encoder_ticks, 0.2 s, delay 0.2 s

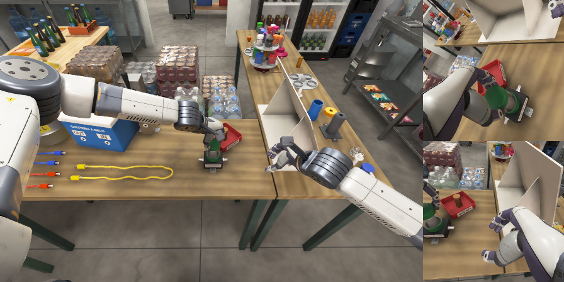R joints 40 47 -57 117 29 -61 86, 543 -112 139, 10 49 -87, 98 -20 -1, 46, tips 15 16 125, 24 77 125, 6 77 126, -10 40 66, -21 39 60. L joints 94 31 -120 94 57 -35 56, 609 89 116, 0 1 -100, -88 48 1, 44, tips 15 -17 124, 24 -76 125, 7 -76 125, -10 -42 56, -22 -42 51. Torso joints 772. Base. Head 10 48. Camera 128 14 663, 67 11 -74, 17 -99 0
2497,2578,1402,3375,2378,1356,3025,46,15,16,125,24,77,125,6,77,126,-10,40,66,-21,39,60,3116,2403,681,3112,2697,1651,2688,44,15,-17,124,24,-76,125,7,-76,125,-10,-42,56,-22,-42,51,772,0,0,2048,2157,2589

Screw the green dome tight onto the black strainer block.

2500,2579,1402,3378,2380,1352,3026,46,15,16,125,24,77,125,6,77,126,-11,40,66,-21,39,60,3138,2402,642,3041,3109,1784,2110,29,20,-62,106,21,-50,118,6,-52,116,-10,-42,57,-22,-42,52,770,0,0,2048,2157,2589
